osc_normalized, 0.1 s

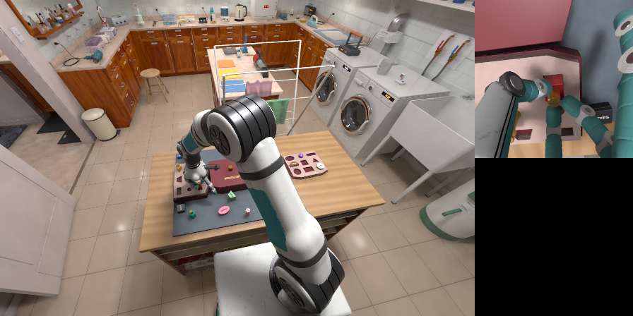R 526 266 98, 1 1 -100, -49 87 0, 18, tips 0 -17 146, 91 -30 144, 10 14 146, -10 13 146, -92 -30 144. Base. Camera 19 174 839, 64 -13 -76, -19 -98 0

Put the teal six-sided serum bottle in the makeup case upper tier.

[0.000, 0.000, 0.000, 0.000, 0.000, 0.000, 0.70, 0.000, 0.001, 0.006, 0.022, -0.007, -0.021, 0.000, 0.000, 0.000, 0.000, 0.000, 0.000, -0.015, -0.005, -0.013, 0.000, 0.000, 0.000]
